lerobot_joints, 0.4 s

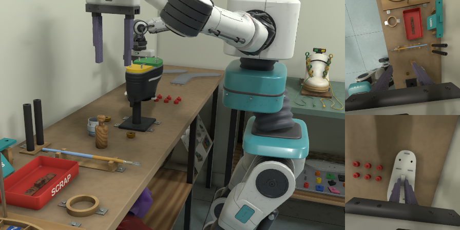R joints 88 40 -99 74 -89 80 -57, 558 -276 48, 0 0 -100, 100 1 0, 13. L joints 120 69 -93 105 108 -111 -52, 392 362 291, 0 0 -100, 100 -1 0, 70. Torso joints 346. Base. Camera -19 1282 485, 24 -91 -32, -96 -27 4
{"right_j1.pos": 88.0, "right_j2.pos": 39.7, "right_j3.pos": -98.7, "right_j4.pos": 73.6, "right_j5.pos": -88.6, "right_j6.pos": 79.9, "right_j7.pos": -56.7, "right_grip.pos": 10, "left_j1.pos": 120.4, "left_j2.pos": 68.6, "left_j3.pos": -93.3, "left_j4.pos": 104.5, "left_j5.pos": 107.8, "left_j6.pos": -111.0, "left_j7.pos": -51.7, "left_grip.pos": 55, "t1.pos": 345.8, "forward.pos": 0.0, "left.pos": 0.0, "turn_left.pos": 0.0}

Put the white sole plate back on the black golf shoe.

{"right_j1.pos": 97.8, "right_j2.pos": 39.7, "right_j3.pos": -94.5, "right_j4.pos": 75.4, "right_j5.pos": -84.2, "right_j6.pos": 92.0, "right_j7.pos": -55.1, "right_grip.pos": 0, "left_j1.pos": 120.4, "left_j2.pos": 68.6, "left_j3.pos": -93.3, "left_j4.pos": 104.5, "left_j5.pos": 107.8, "left_j6.pos": -111.0, "left_j7.pos": -51.7, "left_grip.pos": 55, "t1.pos": 345.8, "forward.pos": 0.0, "left.pos": 0.0, "turn_left.pos": 0.0}
